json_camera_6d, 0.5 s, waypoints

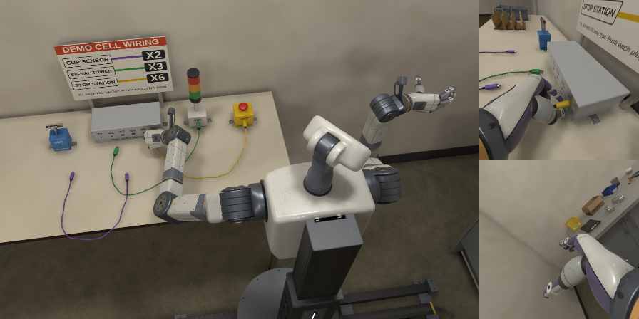R 645 -248 1593, 51 -61 61, 86 40 -32, 96, tips 15 -12 123, 21 106 124, 4 106 125, -13 107 122, -28 104 102. L -359 -106 2039, -11 -8 99, 99 -11 10, 5, tips 12 -33 124, 16 -61 125, 7 -45 63, -10 -42 57, -23 -42 51. Base. Camera 1647, 1 -58 -81
{"right": {"position": [0.645, -0.248, 1.593], "rotation": [0.053, -0.687, -0.725, 0.858, 0.403, -0.318], "gripper": 0.096, "thumb": [0.015, -0.012, 0.123], "index": [0.021, 0.106, 0.124], "middle": [0.004, 0.106, 0.125], "ring": [-0.013, 0.107, 0.122], "little": [-0.028, 0.104, 0.102]}, "left": {"position": [-0.359, -0.106, 2.039], "rotation": [-0.105, -0.990, -0.092, 0.989, -0.114, 0.096], "gripper": 0.005, "thumb": [0.012, -0.033, 0.124], "index": [0.016, -0.061, 0.125], "middle": [0.007, -0.045, 0.063], "ring": [-0.010, -0.042, 0.057], "little": [-0.023, -0.042, 0.051]}, "base": [0.000, 0.000, 0.000]}

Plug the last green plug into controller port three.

{"right": {"position": [0.645, -0.248, 1.594], "rotation": [0.053, -0.687, -0.725, 0.858, 0.402, -0.319], "gripper": 0.096, "thumb": [0.015, -0.012, 0.123], "index": [0.021, 0.106, 0.124], "middle": [0.004, 0.106, 0.125], "ring": [-0.013, 0.107, 0.122], "little": [-0.028, 0.104, 0.102]}, "left": {"position": [-0.339, -0.104, 2.000], "rotation": [-0.084, -0.992, -0.094, 0.993, -0.091, 0.080], "gripper": 0.017, "thumb": [0.015, -0.024, 0.124], "index": [0.015, -0.069, 0.125], "middle": [0.007, -0.043, 0.072], "ring": [-0.010, -0.039, 0.064], "little": [-0.021, -0.039, 0.058]}, "base": [0.000, 0.000, -0.001]}
